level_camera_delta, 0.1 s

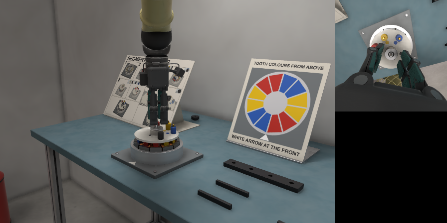R -30 237 840, 0 100 0, 15 0 -99, 46. Base. Camera 368, 0 26 97, 100 0 0

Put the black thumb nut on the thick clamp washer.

R526493518500495499500 B500500500
